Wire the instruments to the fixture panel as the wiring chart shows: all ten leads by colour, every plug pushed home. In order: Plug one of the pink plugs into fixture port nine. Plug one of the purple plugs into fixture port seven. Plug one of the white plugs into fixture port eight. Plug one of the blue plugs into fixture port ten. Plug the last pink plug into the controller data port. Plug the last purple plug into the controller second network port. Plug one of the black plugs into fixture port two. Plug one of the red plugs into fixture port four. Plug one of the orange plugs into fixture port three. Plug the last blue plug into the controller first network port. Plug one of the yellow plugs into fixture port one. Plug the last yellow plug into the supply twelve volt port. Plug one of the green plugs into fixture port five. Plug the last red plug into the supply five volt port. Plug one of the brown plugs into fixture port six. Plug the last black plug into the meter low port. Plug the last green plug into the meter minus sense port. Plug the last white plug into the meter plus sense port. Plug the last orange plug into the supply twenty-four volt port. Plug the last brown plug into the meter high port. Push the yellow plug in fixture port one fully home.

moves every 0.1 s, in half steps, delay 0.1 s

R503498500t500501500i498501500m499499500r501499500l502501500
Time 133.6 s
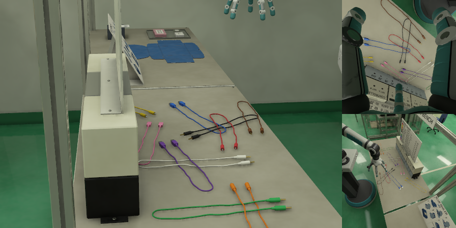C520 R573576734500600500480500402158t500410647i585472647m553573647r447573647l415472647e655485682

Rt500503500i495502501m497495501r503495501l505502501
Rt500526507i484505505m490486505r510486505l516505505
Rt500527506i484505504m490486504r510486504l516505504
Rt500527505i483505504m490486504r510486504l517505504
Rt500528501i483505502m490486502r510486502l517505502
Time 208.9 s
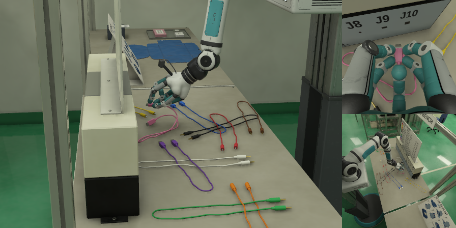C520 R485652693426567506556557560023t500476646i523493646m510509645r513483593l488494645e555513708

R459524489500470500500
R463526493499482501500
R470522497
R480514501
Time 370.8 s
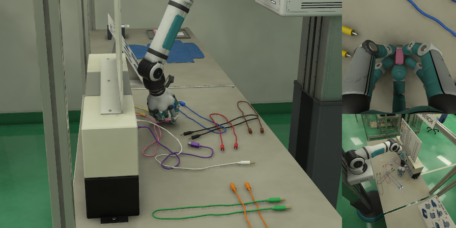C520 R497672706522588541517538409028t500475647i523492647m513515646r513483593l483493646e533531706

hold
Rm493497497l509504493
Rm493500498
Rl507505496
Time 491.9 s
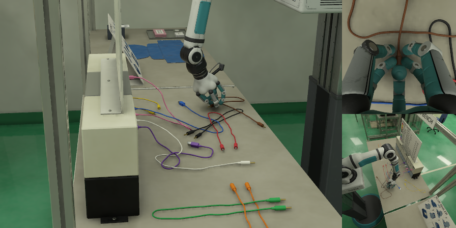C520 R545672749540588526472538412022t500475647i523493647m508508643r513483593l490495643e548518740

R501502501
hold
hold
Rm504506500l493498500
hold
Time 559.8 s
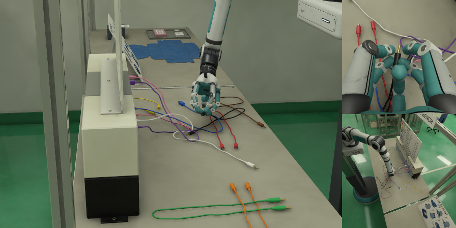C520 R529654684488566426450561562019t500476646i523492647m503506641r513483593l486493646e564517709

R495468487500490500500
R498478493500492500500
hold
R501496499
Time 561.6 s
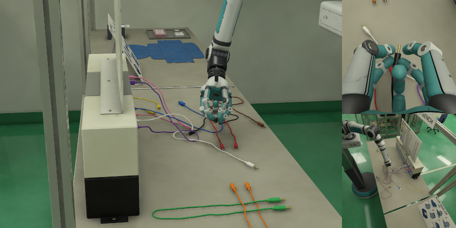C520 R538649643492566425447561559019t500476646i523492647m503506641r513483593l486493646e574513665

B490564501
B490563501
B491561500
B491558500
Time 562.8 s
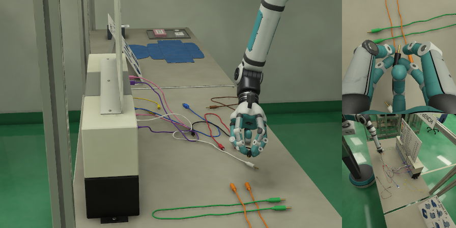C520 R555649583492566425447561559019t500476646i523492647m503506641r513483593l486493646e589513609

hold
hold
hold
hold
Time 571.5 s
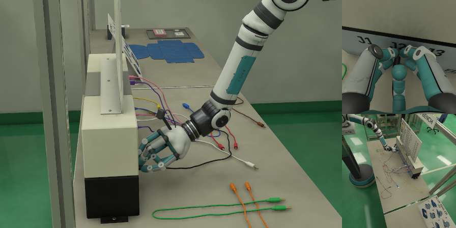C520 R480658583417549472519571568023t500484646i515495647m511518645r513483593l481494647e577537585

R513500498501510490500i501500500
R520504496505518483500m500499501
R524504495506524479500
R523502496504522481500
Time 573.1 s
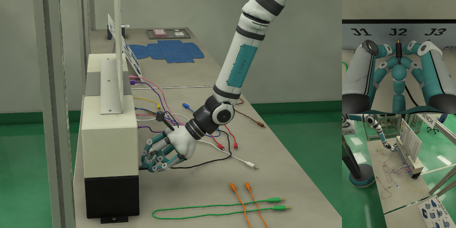C520 R486660583424565491545562565021t500476646i523492647m507507645r513483593l492496644e574526578

hold
hold
hold
R496498499
R491498497
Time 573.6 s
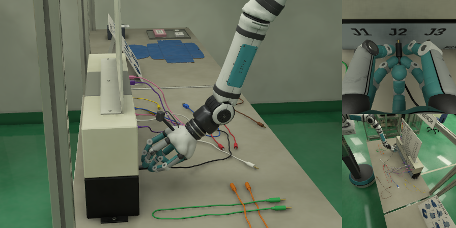C520 R486660583424565491545562565021t500476646i523492647m507507645r513483593l493496644e574526578

R489496498
R487494499
R486492498
R486492498
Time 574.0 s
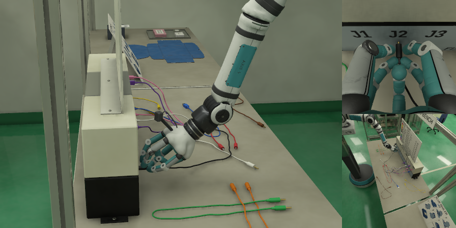C520 R485660583425565491545561564021t500476646i523492647m505508645r513483593l492498644e574527578

R486492498
R487494499
Rl512502493
Rm494488492
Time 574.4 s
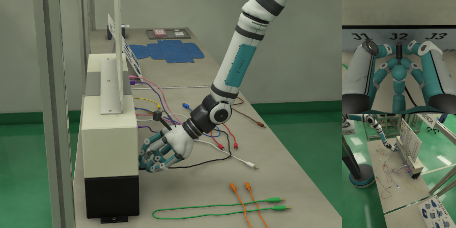C520 R484659583425565491546561565021t500476646i523492647m505509645r513483593l491499644e574527578

hold
hold
R487494499
R483492498
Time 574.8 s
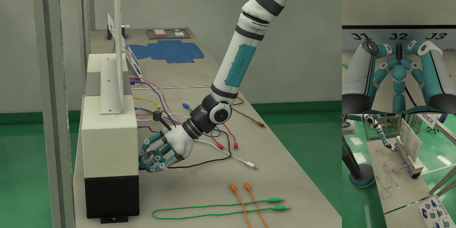C520 R484660583425565491546561565021t500476646i523492647m505509645r513483593l491499644e574527578

R480492498
R477492498
hold
R487492499
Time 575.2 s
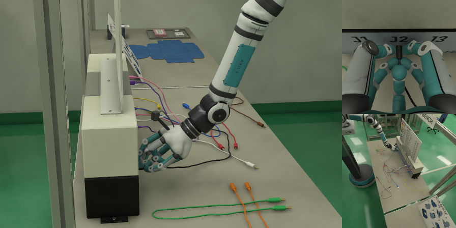C520 R483660582425566491546561564021t500476646i523492647m505509645r513483593l491499644e574527577

R492494500
R497498500
hold
hold
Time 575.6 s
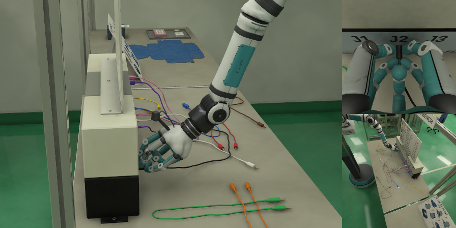C520 R483660582425565491546561565021t500476646i523492647m506508645r513483593l491498644e574527577

hold
Rm504506500l493498500
hold
hold
Rm505505500l494497500
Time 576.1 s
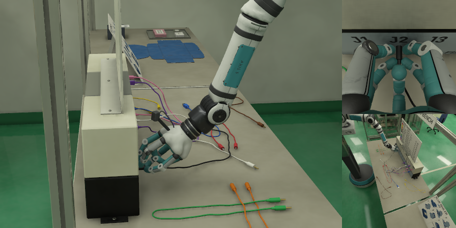C520 R482659582424565491545562565024t500476646i523492647m509512644r513483593l487496644e574527577

Rm505506500l493497500
Rm503504501l495498502
Rm501501502
Rm499499502l500500502
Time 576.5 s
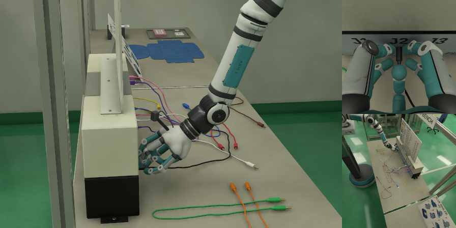C520 R482659582424565491545562565029t500476646i523492647m513517644r513483593l481494644e574527577

hold
hold
hold
R506492500
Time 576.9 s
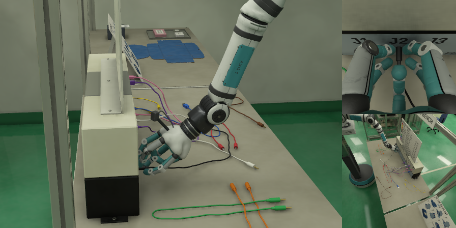C520 R482659582424565491545562565028t500476646i523492647m512516646r513483593l481494646e574527577

R513486501
R524476503
R536468506500498500500
R553466514500490500500
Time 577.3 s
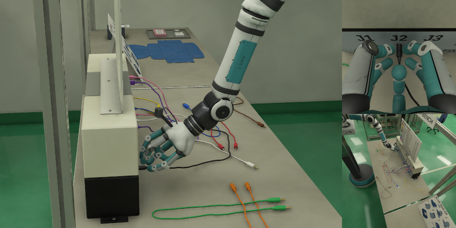C520 R487655583424565491545562565028t500476646i523492647m512516646r513483593l481494646e575521579

R569468523500482497500
R583476534500470497500
R594484543500458500500
R601494550500452500500
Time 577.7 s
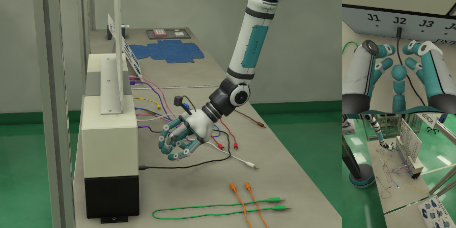C520 R504650589428566476531561573028t500476646i523492647m512516646r513483593l481494646e580512591

R602498551499450499500
R605500554499450499500
R608500557499450499500
R610502558499452499500
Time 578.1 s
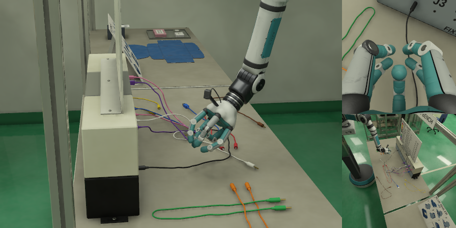C520 R527650601442566452503561579028t500476646i523492647m512516646r513483593l481494646e591513610

R611502560499454499500
R610500561500456500500
R607500564501456499500
R606500565501458499500
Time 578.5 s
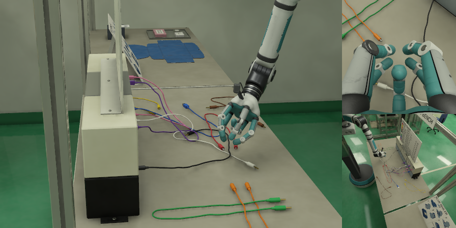C520 R547650612457565437480561577028t500476647i523492647m512516646r513483593l481494646e600515620

R606500565500460497500
R604500567499462499500
R602500567500462500500
R592500563501466499500
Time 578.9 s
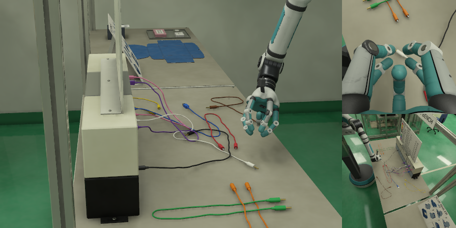C520 R573650628479565427457561566028t500476647i523492647m512516646r513483593l481494646e613521631

R579500557501472499500
R560502542501478499500
R539500528501484499500
R520500513
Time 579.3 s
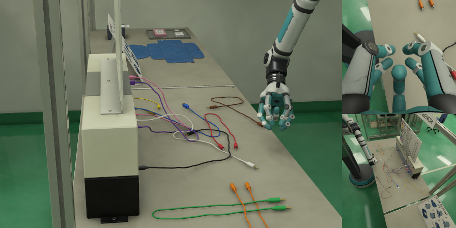C520 R585650637491566425447561559028t500476646i523492647m512516646r513483593l481494646e618524634

hold
hold
hold
hold
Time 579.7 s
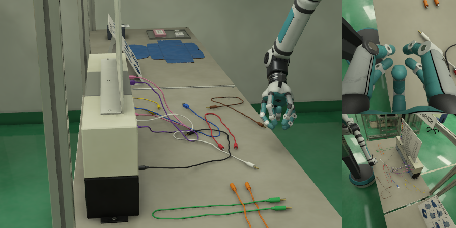C520 R587650639493566425446561558028t500476647i523492647m512516646r513483593l481494646e619525634

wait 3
B502498500
B508491500
R499500499 B518481500
R496502502 B528470500
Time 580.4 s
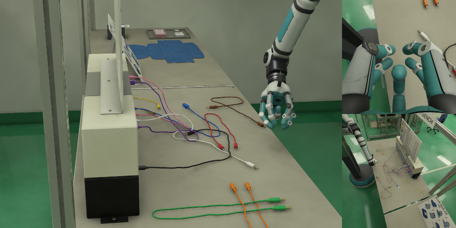C520 R585650640493566425446561559028t500476647i523492647m512516646r513483593l481494646e615525638

B535463500
B539460501
B538461501
B533465500
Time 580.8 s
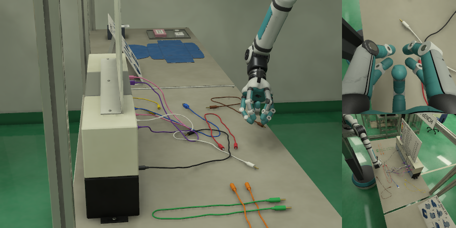C520 R567650655493566425446561558028t500476646i523492647m512516646r513483593l481494646e597525652

B525473500
B516483500
hold
hold
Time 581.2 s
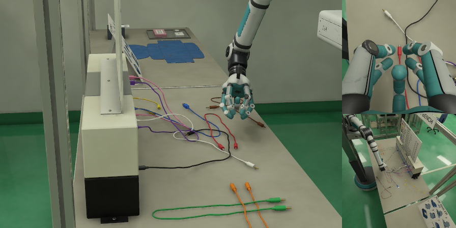C520 R556650664493566425446561558028t500476646i523492647m512516646r513483593l481494646e588524660

hold
hold
hold
hold
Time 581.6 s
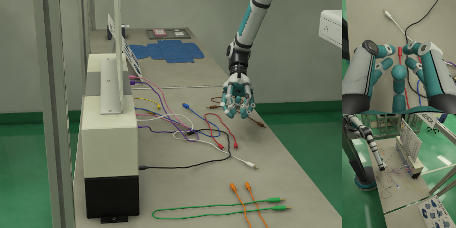C520 R557650663493566425446561558028t500476646i523492647m512516646r513483593l481494646e588525659

hold
hold
R501504499
R500512500
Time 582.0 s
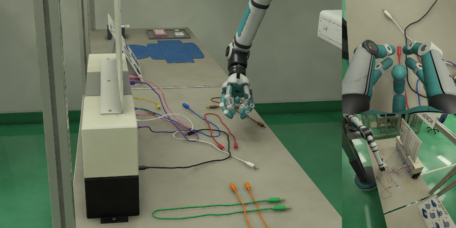C520 R556650664493566425446561558028t500476647i523492647m512516646r513483593l481494646e588526659

R501522501
R501532501
R501538499
R501538499
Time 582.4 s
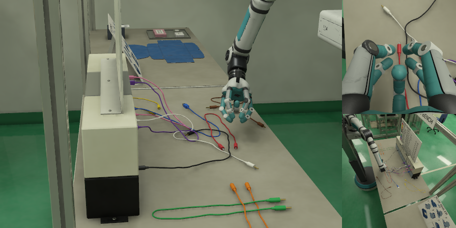C520 R556655664493566425446561558028t500476646i523492647m512516646r513483593l481494646e588531659

R501530499
R501520499
hold
hold
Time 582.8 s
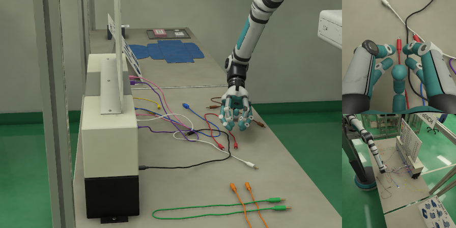C520 R556662664493566425446561558028t500476646i523492647m512516646r513483593l481494646e589538659

R501498499
hold
Rm497497500l504501500
hold
hold
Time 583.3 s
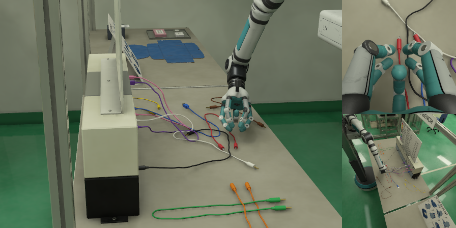C520 R556663664493566425446561558028t500476646i523492647m512516646r513483593l481494646e589538659

hold
hold
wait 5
R500500492
R499504483
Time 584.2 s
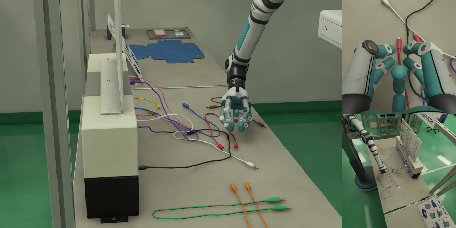C520 R556663664493566425446561558025t500476646i523492647m509513646r513483593l485495646e589538659

R500510473
R500514467
R500518465500498500500
R499522466
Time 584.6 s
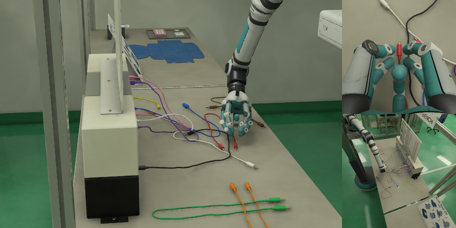C520 R556666657493566425446561558025t500476646i523492647m509513646r513483593l485495646e587538658

R499524475
R499524486
R501520493
R501516496
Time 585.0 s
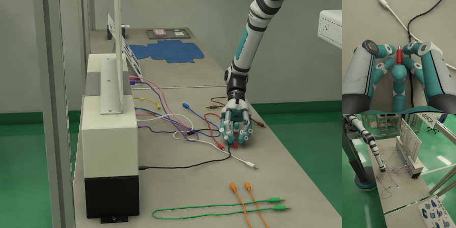C520 R556671654494566425446561558025t500476646i523492647m509513646r513483593l485495646e586541657

R501510499
R501506499m500501501l500501501
Rm499503502l499503501
Rm498505503l497505502
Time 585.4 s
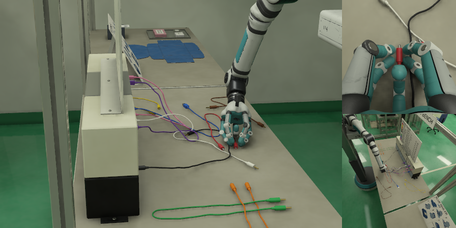C520 R555672654494566425446561558024t500476646i523492647m511511646r513483593l486493646e586544656

Rm497508503l495507502
Rm497510503l494509502
Rm491498499l504509499
Rm489490492l513508492
Rm489490491
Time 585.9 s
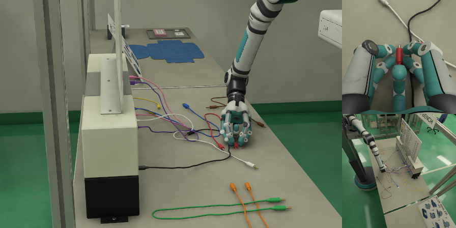C520 R556672654494566425446561558022t500476646i523492647m508509646r513483593l489495646e586544656

R501504496m491494493l507507494
Rm491496495l506508495
Rl505508496
Rm491497496
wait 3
Rm490489491l513506491
hold
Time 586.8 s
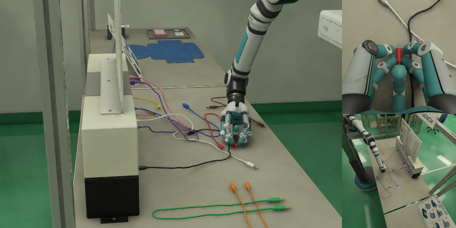C520 R555673654494566425446561558022t500476646i523492647m508508645r513483593l490495645e586544656

hold
Rm489491492
Rl511508492
hold
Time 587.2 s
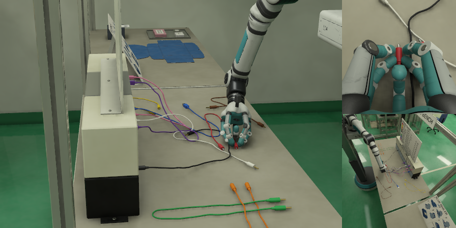C520 R555673654494566425446561558022t500476646i523492647m509507645r513483593l491494644e586544656

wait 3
R501492499
R501484499
R501476499
R501468499
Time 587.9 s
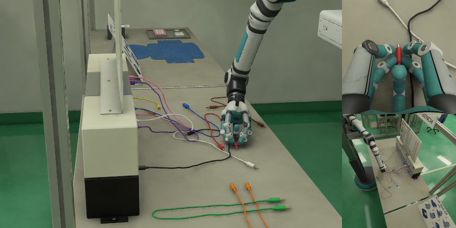C520 R555671654494566425446561558022t500476646i523492647m508507645r513483593l491494644e586541657

R501462499
R501460499
R501468499
R501478499
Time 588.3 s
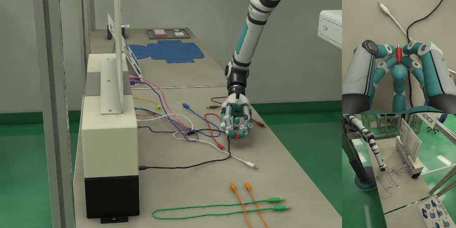C520 R555663654493566425446561558022t500476646i523492647m508507645r513483593l491494644e585533658

hold
R503496497
hold
R501498499
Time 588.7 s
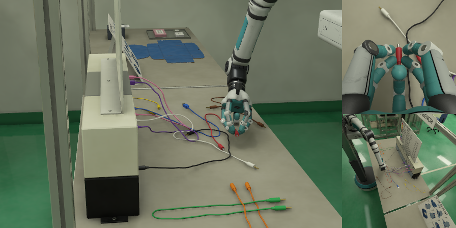C520 R556662654494566425446561558022t500476646i523492647m508507645r513483593l491494644e585532658

R501496499
R501488499
R500476497
R493464493500506500500
R483458486500512500500
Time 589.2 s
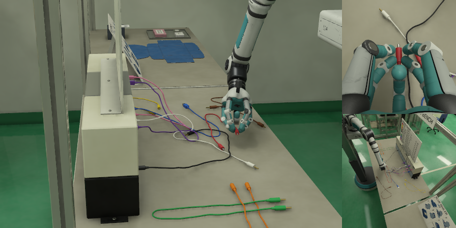C520 R555658654493566425446561558022t500476646i523492647m508507645r513483593l491494644e585527658

R467460477500524500500
R449466464500534500500
R429480450503546500500
R416492444503556500500
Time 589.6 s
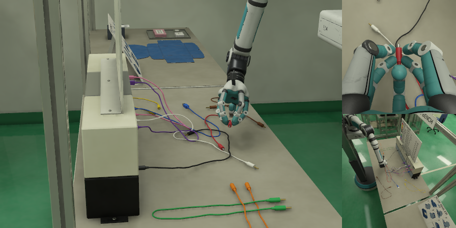C520 R546651648478566428459561568022t500476646i523492647m508507645r513483593l491494644e582516655

R413500441500558500500
R413500441501558501500
R416500444503556500500
R422500446501554499500
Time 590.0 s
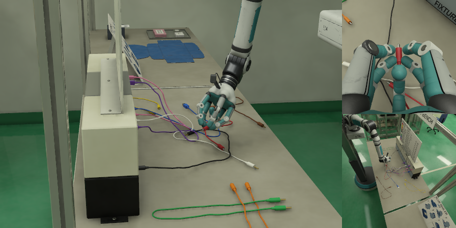C520 R528651637454567442488560579022t500476646i523492647m508507645r513483593l491494644e576511650

R426502448500552500500
R426502448501550501500
R425500449503548500500
R423504448503548500500
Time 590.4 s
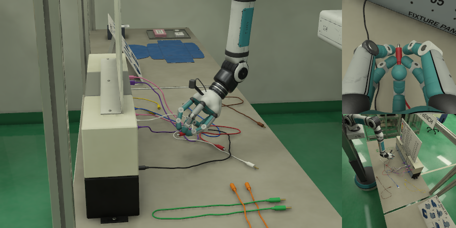C520 R510651626437568463519560578022t500476646i523492647m508507645r513483593l491494644e564508638

R422508449503548500500
R428516457503540500500
R435522467501530501500
R450526478500518500500
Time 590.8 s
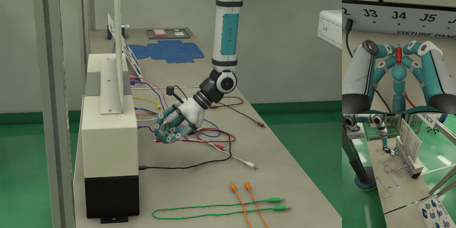C520 R492654616429569489546558567022t500476646i523492647m508507645r513483593l491494644e550511615

R464524489500508500500
R477516498
R487508499
hold
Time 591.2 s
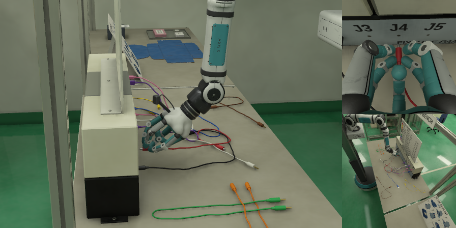C520 R485659614429570493550558564022t500476646i523492647m508507645r513483593l491494644e547515612

hold
hold
hold
R497500500500502503500
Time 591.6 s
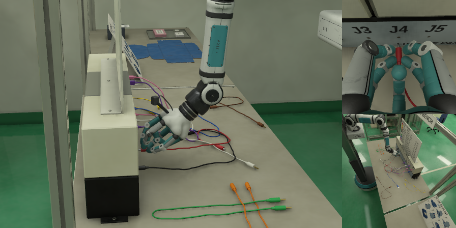C520 R484659614428570493550558564022t500476646i523492647m508507645r513483593l491494644e547516612

R493500499
R491500497500502503500
R489498498500502506500
R487498499
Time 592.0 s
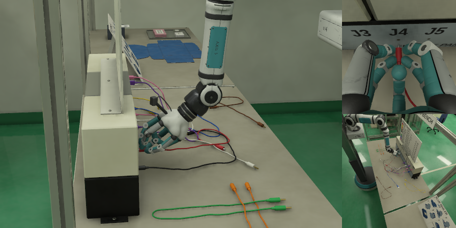C520 R482660613427568494550559563022t500476646i523492647m508507645r513483593l491494644e547517611

R487496499
R490496499
hold
R496498499500500500500
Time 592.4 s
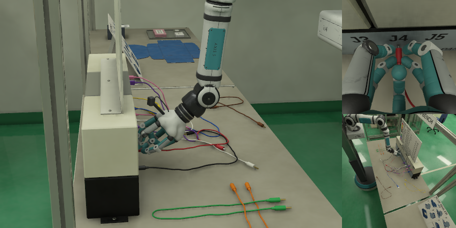C520 R480659613426567494549560563022t500476646i523492647m508508645r513483593l490495644e547518610

hold
R497498500
hold
hold
